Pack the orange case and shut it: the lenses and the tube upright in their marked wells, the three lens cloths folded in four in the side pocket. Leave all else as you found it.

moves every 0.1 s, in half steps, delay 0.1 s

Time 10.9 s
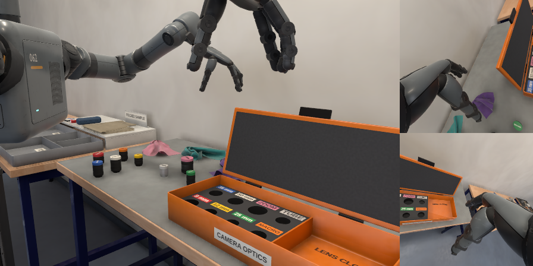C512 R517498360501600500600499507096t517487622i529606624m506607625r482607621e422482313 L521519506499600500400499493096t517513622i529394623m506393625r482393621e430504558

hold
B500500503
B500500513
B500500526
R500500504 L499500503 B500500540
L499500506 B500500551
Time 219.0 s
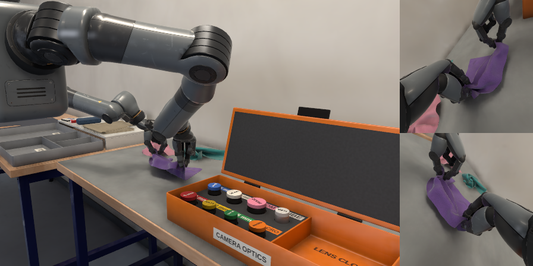C512 R487584506500600502527498596000t517541622i524554625m506551624r486543557e506497405 L460585537502600500402501479000t517460622i524444624m506446624r486457556e349520554

R461526465 L462526467
R460524464 L461522465
R460520464 L461520465
R463518464 L461518465
R466516469 L466518469
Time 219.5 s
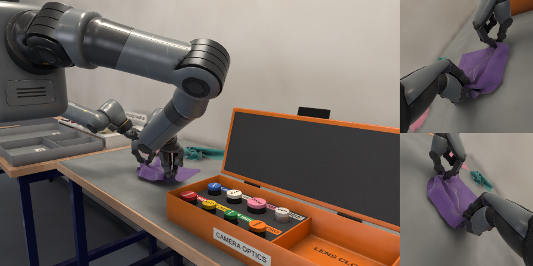C512 R477590497500600502527498596000t517541622i524554625m506551624r486543557e504504398 L449591528502600500402502479000t517460622i524444624m506446624r486457556e340524550

R472512475e496508491 L472514475
R478508481 L479510482
R485506488 L484506486e492500498
R493504493 L493504493e497496502
R498502497
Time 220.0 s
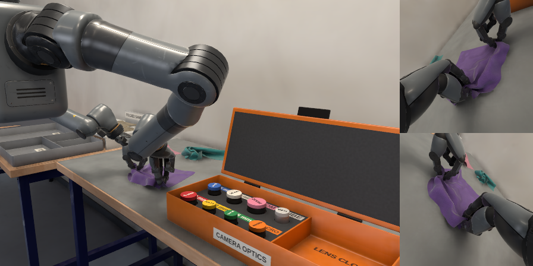C512 R472592493501600502527498596000t517541622i524554625m506551624r486543557e504506396 L444593523501600500402501479000t517460622i524444624m506446624r486457556e337525549

hold
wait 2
R500502500 L500502500
R500506500 L500504500
R500510500 L500508500
R500510500 L500512500
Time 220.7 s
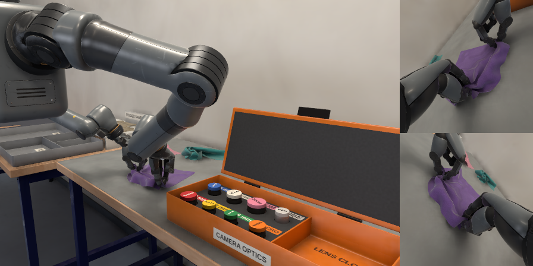C512 R472593492500600501527499596000t517541622i524554625m506551624r486543557e503506396 L444594524501600500402501479000t517460622i524444624m506446624r486457556e337525549

R500508500 L500512500
R498506501 L500508500
R498504501
hold
hold
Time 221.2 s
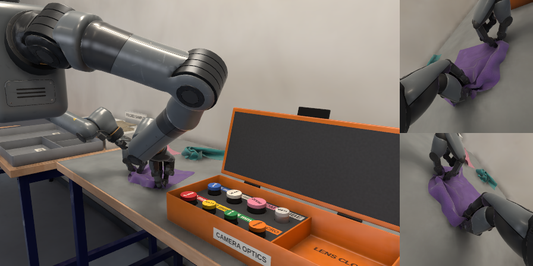C512 R472594492501600502527498596000t517541622i524554625m506551624r486543557e503507397 L444596523501600500402501479000t517460622i524444624m506446624r486457556e337526548

R499504498 L496502500t502486495
R498504497t500504498i500499499m500503500r500499502 L494500499t501498499i500498500m500496500r500501502
R497504495t499483502i502517501m500521502r500498506 L492500498t500523503i502477503m500475503r500503506
R497504492t499468501i503528500m500534501r500499507 L492502498t499540501i503466501m500462501r500501507
Rt500467501 L494500499t499539501i503467501r500500507
R498504494t500470499i502526498m500522499r500499505 L494504499t500533498i503472497m500478498r500500506
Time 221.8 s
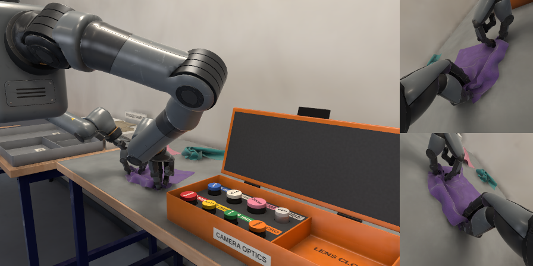C512 R472594492501600502527498596032t517525624i526573625m506575625r487542563e503507396 L443595523502600500402502479047t517482625i527419627m506417626r487459562e335526548

R498504494t500477498i501510499m500508499 L493504500t500523496i501490498m500492499
R497504492t500482498i500503500m500502500 L492502498t500517496i500498499
R496504491 L492500498
R497502492t500507501i500495500m500496500r500500499 L493500497t500498501m500501500
R498502494t501526501i499490500m500490499r500500497 L494500499t500491502
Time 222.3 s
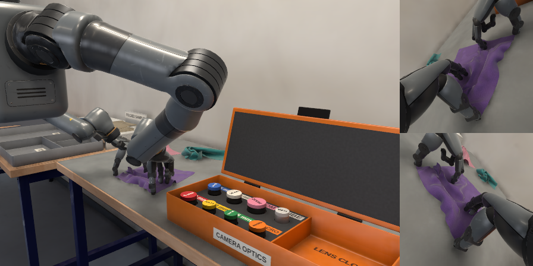C512 R471595490501600502527498596074t517497622i527587625m506589624r487540567e503507395 L441596523501600500402501479092t517512621i528405624m506404624r487459567e334525547

R500502493t502539498i499484499m500484498 L494500499t500490503
R501502494t502537495i499485498m500485497r500500497 L494500499
R501504497t502525495i499489498m500489498r500500497 L494500499t500496501
R498502497t500506499i499492500m500492500r500500497 L494500499
R498500494t499495502i500496500r500500497 L493500500t500498500
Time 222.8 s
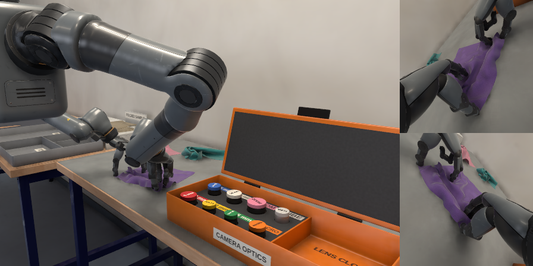C512 R471595489500600501527498596014t519538619i526569623m506570622r487541562e502507393 L439596522501600500402501479081t517502624i528405625m506405624r487459567e332525547

R498500494t499492503i500497501m500498502r500500497 L492502498
R498502494m500499501 L492502498
R498502494t499496502r500501498 L492502498
R498502494t499491502i500504501m500504501r500499506 L493502500
R498502494t499487501i501510500m500510501 L494502499t501502500
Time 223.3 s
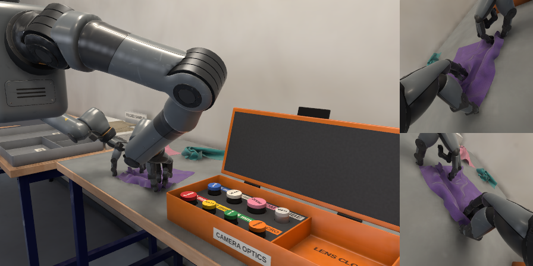C512 R471595488501600502527498596020t517530623i525568625m506566623r487541559e502507392 L437596522501600500402501479078t516499624i528405625m506405624r487459567e331524547

R497504492t500480501i502517500m500515501r500499506 L493502497t501503500
R497504492t500474500i502522499m500516501r500501504 L492502498
Rt500475499i501512499m500511500r500501502 L492502498
R500504496t500479498i500503500 Lt500503499
Rt500487499i500497501
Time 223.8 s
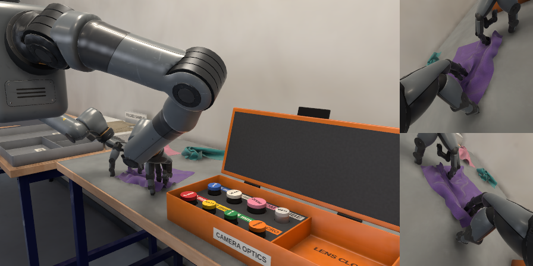C512 R470594487500600502527498596062t517508623i527589624m506583625r487540566e502507392 L436596522501600500402501479079t517500624i528405625m506405624r487459567e330524547

Rt500501500m500503500
Rt500509501
Rt500510501i500499500
Rt500507501m500502501
Rt500506501i500498500m500502501 L500500500t499501500
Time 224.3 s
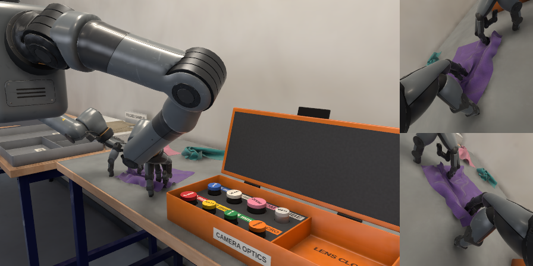C512 R470595486500600502527498596067t517503623i527587625m506586624r487540567e502507391 L436596522501600500402501479081t517502623i528405625m506405624r487459567e329524547

R503492501t500507501e502486503 L500490500e501488502
R503474501i500499500e502470503 L500472500e501472502
R501458502t500502500m500499500e500460500 L501456502t500499500e501460502
R497448499t500499500e501454497 L500448500e499454503
R499452498i500501500e502456499 L500452500t500498500e501456502
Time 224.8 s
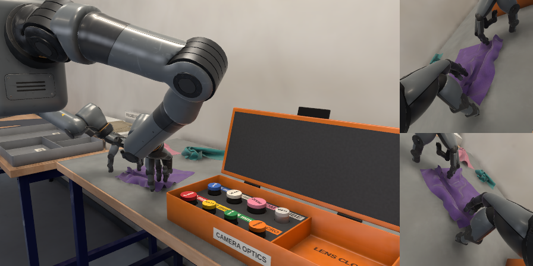C512 R470589487500600501527498596061t517509624i527585625m506588625r487540567e502501392 L436590522501600500402501479082t516503623i528405625m506405624r487459567e329518547

R500460500e500460500 L500460500e500460500
R500462500e500460500 L501462502e499460498
R500466500e499462503 L500468500e501462497
R500482500e499476503 L500482500e501474497
hold
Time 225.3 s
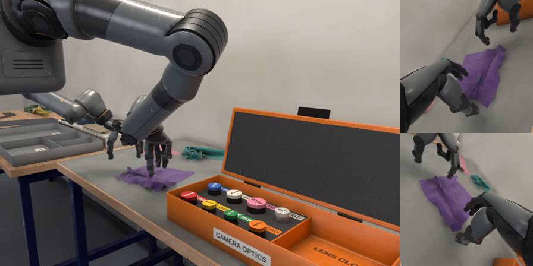C512 R470578486500600501527498596062t517508624i527586625m506586625r487540567e502490392 L436579522501600500402501479080t517501623i528405625m506405624r487459567e329507547

hold
hold
hold
R500504504502500499500t500499500m500499500 L500504500501500497500t500497500i500502500m500501500
R500510507506500498500t500501500m500498500 L502510499501500494500t500493500i499507500m500507500
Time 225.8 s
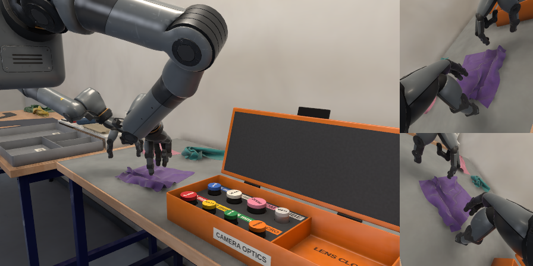C512 R470578487501600502527498596062t517508624i527586625m506586625r487540567e502489392 L436579522502600500402502479080t517501623i528405625m506405624r487459567e329506546

R502516511508500497500t500512499i500495500m500494499r500500498 L503516498502500492500i499511500m500511500
R503520515511500498500t500499500i500501500m500499500r500499500 L506520498502500489500t500493500i499506500m500505500
R504526521514500496500t500511499i500494500m500494499r500500499 L508526497503500486500t500495500i500505500m500505500
R505530523516500495500t500495500i500500499m500502500r500500501 L508530497504500483500t500491500i500504500r500500499
R504528521514500496500t500497500 L507530496505500485500t500498500i500502500m500502500
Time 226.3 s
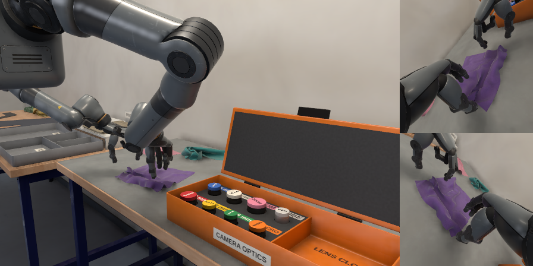C512 R471583491503599511527489596051t517515624i527583625m506581624r487540566e499498392 L438584521511599502403512480061t517492623i527415625m506414624r487459567e326513540

R504524517512500497500t500494500i500502500 L505526497504500488500m500501500
R503518512511500498500 L503518498501500490500
R501512509 L502512499500500493500
R500506504
R499502503502500499500 L500502500
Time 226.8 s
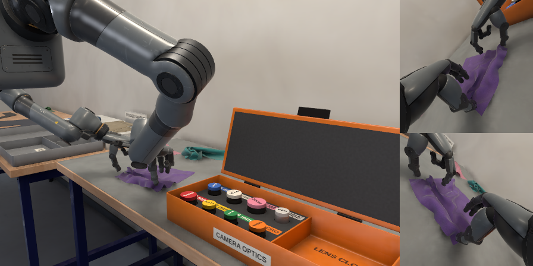C512 R472588495506598519527480594058t517510624i527584625m506584624r487540567e496503392 L439589521521598504404521480058t517490623i527417625m506416625r487459566e324517534

R500500500
hold
L500500500
hold
R500502500
R500504500 L497502499
